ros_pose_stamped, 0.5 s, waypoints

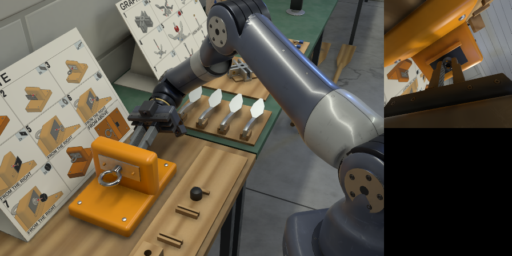R 411 -353 77, 51 84 -20, -80 55 25, 18. Base. Camera 410 379 666, -14 -79 -59, -98 17 -1
pose: {position: {x: 0.4110, y: -0.3532, z: 0.0772}, orientation: {x: -0.288, y: 0.719, z: 0.379, w: 0.506}}
gripper: {position: 0.0181}
base: {forward: 0.0000, left: 0.0000, turn_left: 0.000}

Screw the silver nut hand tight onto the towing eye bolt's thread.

pose: {position: {x: 0.4109, y: -0.3553, z: 0.0766}, orientation: {x: -0.230, y: 0.735, z: 0.439, w: 0.463}}
gripper: {position: 0.0331}
base: {forward: -0.0002, left: 0.0002, turn_left: 0.000}
